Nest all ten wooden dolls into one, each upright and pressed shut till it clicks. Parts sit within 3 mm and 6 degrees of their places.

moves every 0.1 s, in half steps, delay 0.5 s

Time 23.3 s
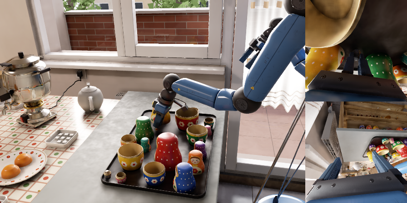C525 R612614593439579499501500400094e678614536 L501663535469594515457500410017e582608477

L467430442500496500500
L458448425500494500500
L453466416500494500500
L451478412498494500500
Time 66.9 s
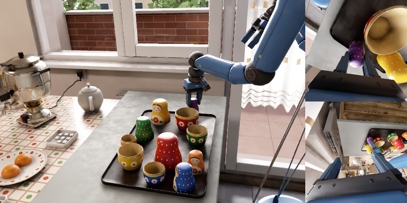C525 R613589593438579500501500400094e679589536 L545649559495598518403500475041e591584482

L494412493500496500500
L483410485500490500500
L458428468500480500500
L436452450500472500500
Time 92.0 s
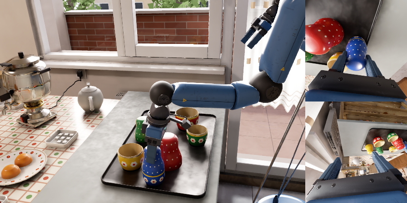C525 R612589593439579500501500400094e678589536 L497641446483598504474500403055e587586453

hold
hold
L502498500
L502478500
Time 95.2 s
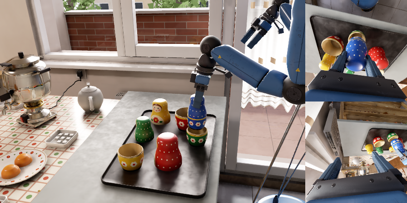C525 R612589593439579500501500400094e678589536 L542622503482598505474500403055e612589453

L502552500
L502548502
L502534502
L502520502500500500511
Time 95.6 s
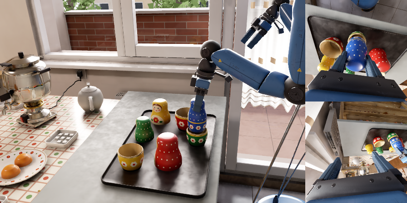C525 R612589593439579499501500400094e678589536 L542628504482598505474500403055e613589452

L502510502
hold
hold
hold
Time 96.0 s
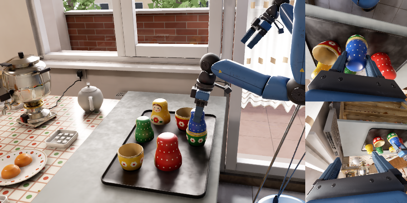C525 R612589593439579500501500400094e678589536 L542639504482598505474500403055e615589451

hold
hold
hold
L500480500
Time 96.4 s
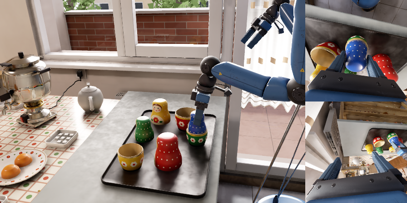C525 R612589593439579500501500400094e678589536 L543641504482598505474500403066e615589451

L498460500500500500515
L490440502500502500500
L478428505
L446440514500504500500
L415464522500508500500
L399484526500510498500
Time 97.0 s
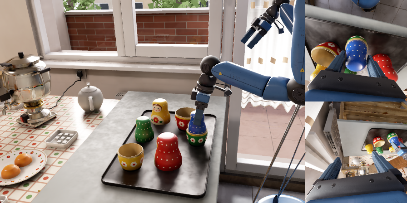C525 R612589593439579499501500400094e678589536 L543640504482598505474500403066e615589451

L396498528500508498500
L397508526500508500500
L399516526500510500500
L401524525500510502500
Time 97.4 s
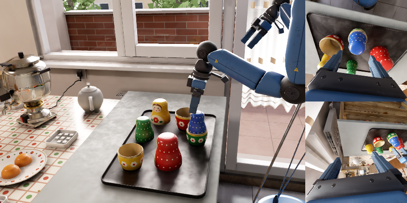C525 R612589593439579500501500400094e678589536 L537626506482598505472500404081e609589456

L403532525500508502500
L415542522500508500500
L428548519500506500500
L454546514500504502500
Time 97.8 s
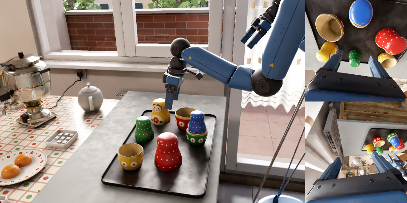C525 R612589593439579500501500400094e678589536 L514625512484598506466500406081e590587467

L479538507
L496522501
hold
L502500500
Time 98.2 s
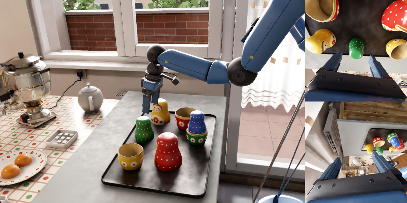C525 R612589593439579500501500400094e678589536 L493632517485599507459500409081e572580475

hold
hold
hold
L500500500
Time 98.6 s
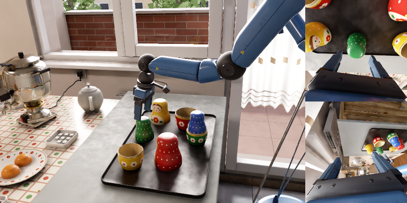C525 R612589593439579499501500400094e678589536 L486640519484598508458500409081e566576478

L500500500
hold
hold
L502520502
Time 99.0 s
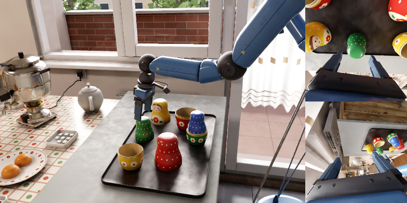C525 R612589593439579499501500400094e678589536 L486640519484598508458500409081e567576478

L502540502
L502552500
L500554500
L502542500
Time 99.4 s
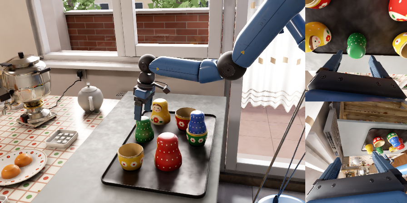C525 R612589593439579500501500400094e678589536 L486640519484598508458500409081e567576478

L500522500
L500508500
hold
L502500500
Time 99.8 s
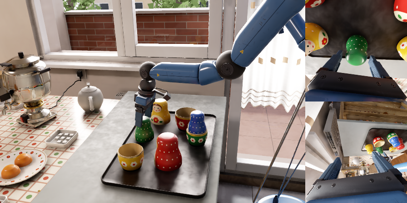C525 R612589593439579500501500400094e678589536 L487649519484598508458500409081e566576478

L500500500500500500460
L500500500500500500460
L500500500500500500460
hold
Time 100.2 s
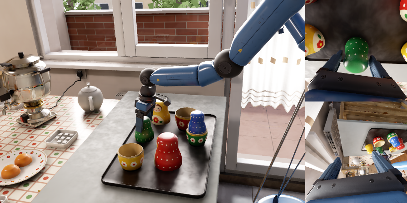C525 R612589593439579500501500400094e678589536 L487654519484598508458500409081e564575479

hold
L500498500500500500460
L500498500500500500490
L500498500500500500490
L500500500500500500490
hold
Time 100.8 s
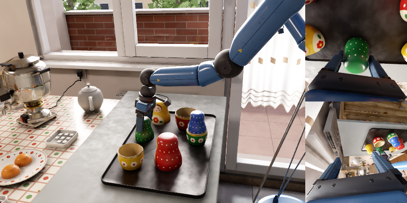C525 R612589593439579499501500400094e678589536 L487654519484598508458500409068e564575479

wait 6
L502480500
L506460499
L521440493500504500500
L541428489500508500500
L558424486500510500500
L572424481500512500500
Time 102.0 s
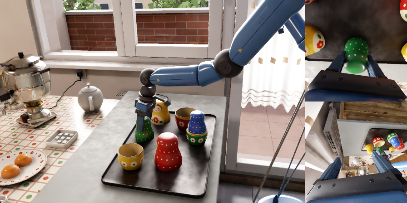C525 R612589593439579499501500400094e678589536 L487654519484598508458500409064e564575479

L579428479500516498500
L585434478500516498500
L587440477500516498500
L589444477500516500500
